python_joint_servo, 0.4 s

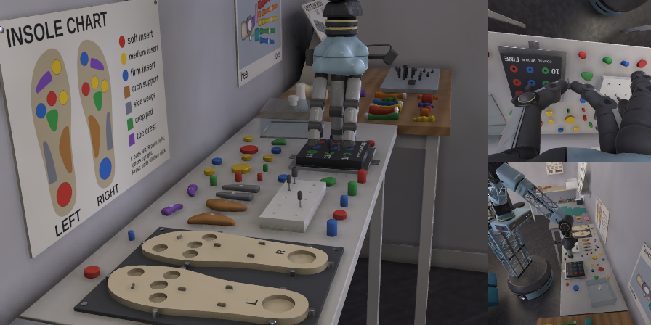R joints 34 49 29 96 -27 44 -107, 735 -151 892, -3 6 -100, -40 91 7, 4, tips 0 -16 176, 30 113 166, 0 11 178, -30 112 167. Torso joints 543. Base. Camera 154 814 1210, 61 -72 -32, -77 -64 -3
arm.servo_j([0.599, 0.860, 0.510, 1.684, -0.479, 0.775, -1.860])
arm.gripper.move(0.004)
arm.move_thumb(0.000, -0.016, 0.176)
arm.move_index(0.030, 0.113, 0.166)
arm.move_middle(0.000, 0.011, 0.178)
arm.move_ring(-0.030, 0.112, 0.167)
torso.move(0.543)
base.move(0.000, 0.000, 0.000)

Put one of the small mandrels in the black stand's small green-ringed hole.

arm.servo_j([0.658, 0.922, 0.528, 1.596, -0.525, 0.827, -2.045])
arm.gripper.move(0.000)
arm.move_thumb(0.000, -0.012, 0.175)
arm.move_index(0.030, 0.112, 0.167)
arm.move_middle(0.000, 0.007, 0.177)
arm.move_ring(-0.030, 0.112, 0.166)
